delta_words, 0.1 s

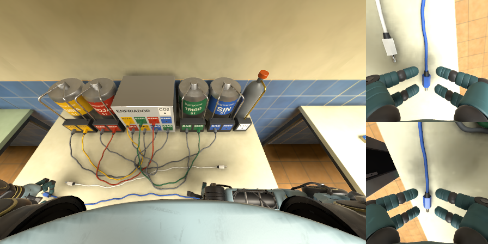R 107 689 15, 1 100 0, 23 0 97, 26, tips 19 -21 109, 19 21 109, -19 21 109, -19 -21 109. L -650 688 32, 1 100 0, -23 1 -97, 26, tips 19 22 109, 19 -21 109, -19 -22 109, -19 21 109. Base. Head 0 56. Camera 716, 0 83 56, 100 0 0

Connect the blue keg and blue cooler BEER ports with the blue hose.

R right 2 down 30 away 1 tipaway 0t500500500i500500500m500501500r500500500 L right 1 down 29 tipaway 0 open 1t500500500i500500500m500500500r500500500 B500500500
